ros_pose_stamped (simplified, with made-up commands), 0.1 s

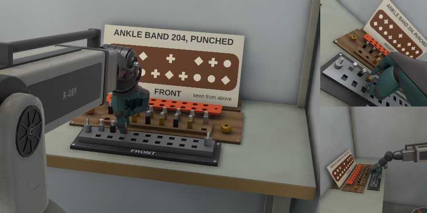R 658 209 45, 3 1 -100, 94 34 3, 8, tips 15 28 122, 15 67 123, 6 35 84, -8 31 77, -18 32 68. Base. Camera -280 -465 604, 78 48 -41, 53 -84 3
pose: {position: {x: 0.6581, y: 0.2092, z: 0.0446}, orientation: {x: 0.575, y: 0.818, z: 0.011, w: 0.009}}
gripper: {position: 0.0078}
thumb: {thumb_x: 0.0149, thumb_y: 0.0281, thumb_z: 0.1216}
index: {index_x: 0.0154, index_y: 0.0669, index_z: 0.1228}
middle: {middle_x: 0.0061, middle_y: 0.0349, middle_z: 0.0845}
ring: {ring_x: -0.0083, ring_y: 0.0312, ring_z: 0.0766}
little: {little_x: -0.0182, little_y: 0.0324, little_z: 0.0678}
base: {forward: 0.0000, left: 0.0000, turn_left: 0.000}

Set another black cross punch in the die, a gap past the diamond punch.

pose: {position: {x: 0.6693, y: 0.2083, z: 0.0747}, orientation: {x: 0.575, y: 0.818, z: 0.011, w: 0.010}}
gripper: {position: 0.0081}
thumb: {thumb_x: 0.0150, thumb_y: 0.0279, thumb_z: 0.1217}
index: {index_x: 0.0154, index_y: 0.0668, index_z: 0.1229}
middle: {middle_x: 0.0061, middle_y: 0.0355, middle_z: 0.0866}
ring: {ring_x: -0.0083, ring_y: 0.0315, ring_z: 0.0777}
little: {little_x: -0.0182, little_y: 0.0324, little_z: 0.0708}
